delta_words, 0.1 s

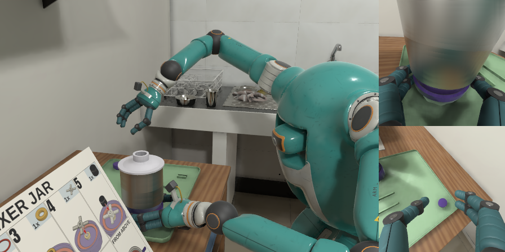R -199 376 1121, -59 70 -40, -69 -18 70, 50, tips 0 -34 145, 12 33 147, -12 33 147. L -111 496 810, -78 26 57, 58 -7 81, 96, tips 0 58 146, 12 -56 147, -12 -54 147. Base. Camera 533, 0 32 95, 100 0 0

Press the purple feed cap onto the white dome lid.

R left 3 down 51 away 7 cw 1t500499500i500500500m500500500 L down 2 near 1 tipaway 0 close 15t500472500i500522500m500520500 B500500500
